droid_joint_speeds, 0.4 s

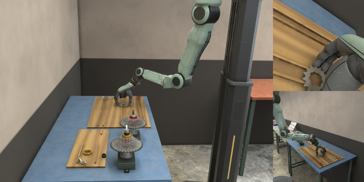R joints 41 12 81 25 -65 -43, 555 -288 28, 1 2 -100, 100 -5 0, 58, tips 19 15 149, 31 92 150, 8 93 149, -13 49 76. Torso joints 752. Base. Camera 298 1452 678, 9 -95 -30, -99 -10 2

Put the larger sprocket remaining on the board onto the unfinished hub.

[0.00, 0.00, 0.04, -0.01, -0.03, 0.02, 0.63, 0.000, 0.000, 0.000, 0.000, 0.000, 0.000, 0.000, 0.000, 0.000, 0.000, 0.003, -0.008, 0.000, 0.000, 0.000, 0.000]
